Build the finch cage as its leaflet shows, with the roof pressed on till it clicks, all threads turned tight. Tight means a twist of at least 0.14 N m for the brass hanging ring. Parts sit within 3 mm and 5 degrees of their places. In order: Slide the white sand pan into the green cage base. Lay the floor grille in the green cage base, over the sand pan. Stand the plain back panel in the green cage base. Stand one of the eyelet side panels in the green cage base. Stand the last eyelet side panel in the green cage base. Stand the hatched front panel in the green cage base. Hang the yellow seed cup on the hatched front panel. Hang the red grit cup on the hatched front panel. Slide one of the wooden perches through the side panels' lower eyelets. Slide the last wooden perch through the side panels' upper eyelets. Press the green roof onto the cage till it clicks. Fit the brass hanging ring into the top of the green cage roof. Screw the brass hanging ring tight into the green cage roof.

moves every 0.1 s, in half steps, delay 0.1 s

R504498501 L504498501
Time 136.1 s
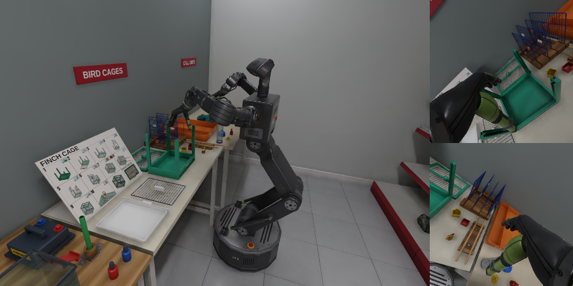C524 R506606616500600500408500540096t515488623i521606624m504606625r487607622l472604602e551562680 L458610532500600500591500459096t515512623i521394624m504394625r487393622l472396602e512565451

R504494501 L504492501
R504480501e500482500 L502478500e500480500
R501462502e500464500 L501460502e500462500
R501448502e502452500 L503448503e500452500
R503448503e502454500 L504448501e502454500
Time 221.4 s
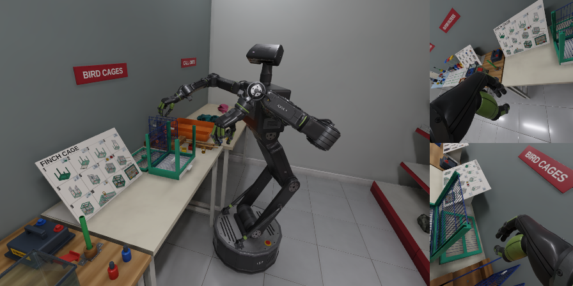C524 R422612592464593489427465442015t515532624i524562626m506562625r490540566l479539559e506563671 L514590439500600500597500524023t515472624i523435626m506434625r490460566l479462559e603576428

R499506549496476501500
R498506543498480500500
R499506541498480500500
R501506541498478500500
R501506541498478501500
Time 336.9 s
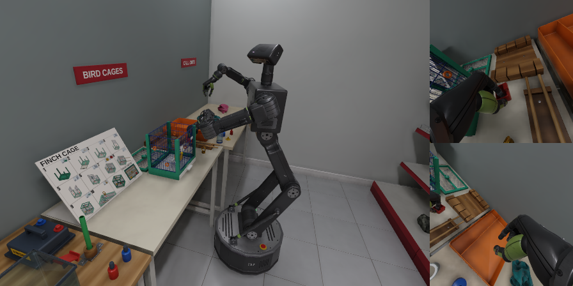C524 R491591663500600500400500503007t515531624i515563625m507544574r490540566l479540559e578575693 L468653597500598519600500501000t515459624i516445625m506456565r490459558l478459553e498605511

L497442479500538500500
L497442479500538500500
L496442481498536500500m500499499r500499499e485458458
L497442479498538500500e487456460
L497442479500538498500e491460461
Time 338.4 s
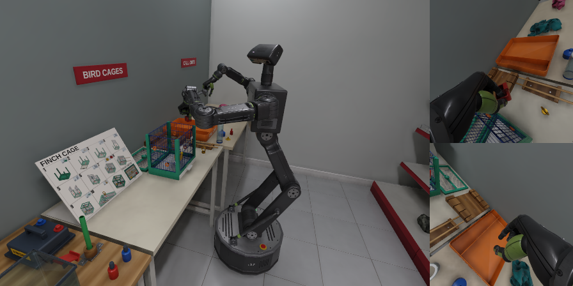C524 R491591663500600500400500503007t515531624i515563625m507544574r490540566l479540559e578575693 L464610578515598510552500415000t515459624i516445625m506455563r490457556l478459551e494581483

L494456457498538500500
L494458455498538500500
L496466456500536500500
L494474454500534500500
L493482449500534500500
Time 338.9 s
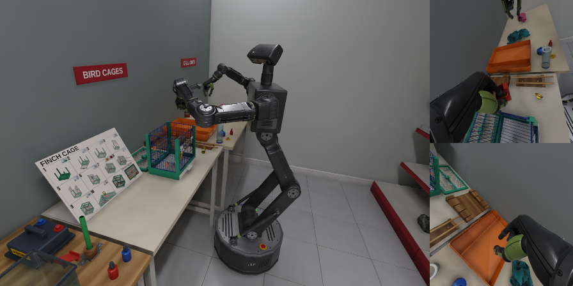C524 R491591663500600500400500503007t515531624i515563625m507544574r490540566l479540559e578575693 L462601566517598504521500402000t515459624i516445625m506455563r490457556l478459551e494578480

L493488443500536500500
L491494440500538500500
L491498440500538500500
L494504447498536500500
L494514455498532500500
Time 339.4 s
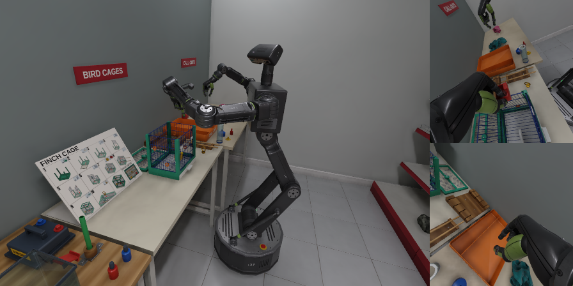C524 R491591663500600500400500503007t515531624i515563625m507544574r490540566l479540559e578575693 L460600551517598498488500401000t515459624i516445625m506455563r490457556l478459551e495578480

L497532470500528500500e498506508
L500550482500522500500
L503566488498514500500
L505578495
L505568497
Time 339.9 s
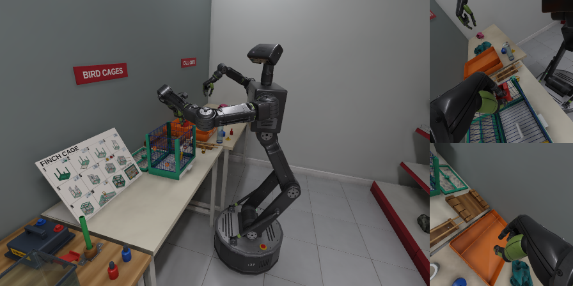C524 R491591663500600500400500503007t515531624i515563625m507544574r490540566l479540559e578575693 L459615547517598494471500404000t515459624i516445625m506455563r490457556l478459551e495584480

L505550497
L505526497
hold
hold
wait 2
L505518495504496501500
